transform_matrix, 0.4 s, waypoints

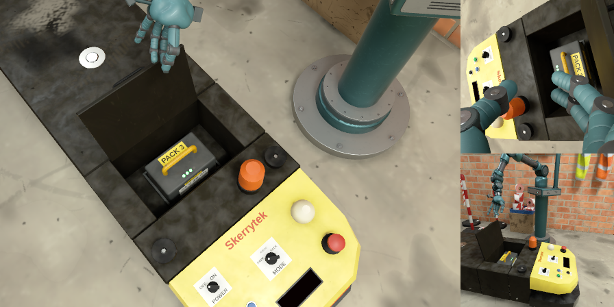R 654 299 641, 22 61 -76, 46 -75 -48, 36, tips 0 -31 145, 35 103 129, 12 23 147, -12 23 147, -35 103 129. Camera 482 829 1350, 0 -40 -92, -100 -6 3
matrix: 0.862 0.459 0.216 0.654 0.246 -0.751 0.613 0.299 0.444 -0.475 -0.760 0.641; gripper: 0.036; thumb: 0.000 -0.031 0.145; index: 0.035 0.103 0.129; middle: 0.012 0.023 0.147; ring: -0.012 0.023 0.147; little: -0.035 0.103 0.129

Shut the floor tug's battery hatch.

matrix: 0.931 0.316 0.184 0.737 0.147 -0.784 0.603 0.260 0.335 -0.535 -0.776 0.595; gripper: 0.025; thumb: 0.000 -0.022 0.142; index: 0.035 0.101 0.130; middle: 0.012 0.017 0.145; ring: -0.012 0.017 0.145; little: -0.035 0.101 0.130
